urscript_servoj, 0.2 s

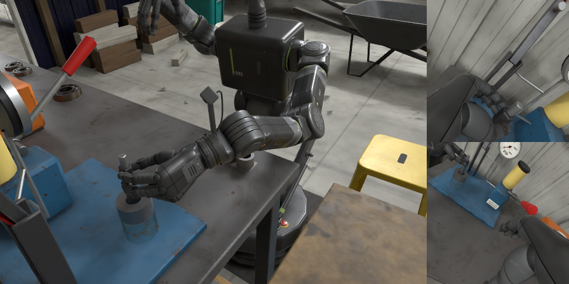R joints 151 24 -87 89 -77 99 -114, 434 -57 327, 0 0 -100, 100 0 0, 96, tips 15 -12 123, 21 106 124, 4 106 125, -13 107 122, -28 104 102. L joints 86 20 -27 46 67 -46 53, 817 190 183, 40 -88 -26, -91 -42 4, 17, tips 15 -24 125, 24 -56 125, 6 -57 126, -10 -43 56, -22 -42 51. Torso joints 186. Camera 1073 603 566, -64 -52 -57, -60 80 -5
servoj([2.6271, 0.4153, -1.5179, 1.5458, -1.3431, 1.7292, -1.9870]) # right
rq_move(0) # right
set_thumb([0.015, -0.012, 0.123]) # right
set_index([0.021, 0.106, 0.124]) # right
set_middle([0.004, 0.106, 0.125]) # right
set_ring([-0.013, 0.107, 0.122]) # right
set_little([-0.028, 0.104, 0.102]) # right
servoj([1.4998, 0.3520, -0.4629, 0.8012, 1.1692, -0.8045, 0.9234]) # left
rq_move(209) # left
set_thumb([0.015, -0.024, 0.125]) # left
set_index([0.024, -0.056, 0.125]) # left
set_middle([0.006, -0.057, 0.126]) # left
set_ring([-0.010, -0.043, 0.056]) # left
set_little([-0.022, -0.042, 0.051]) # left
set_torso([0.186])

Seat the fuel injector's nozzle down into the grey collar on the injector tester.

servoj([1.4856, 0.3537, -0.4604, 0.8094, 1.1705, -0.7980, 0.9201]) # left
rq_move(249) # left
set_thumb([0.018, -0.045, 0.119]) # left
set_index([0.022, -0.046, 0.121]) # left
set_middle([0.006, -0.047, 0.121]) # left
set_ring([-0.011, -0.042, 0.056]) # left
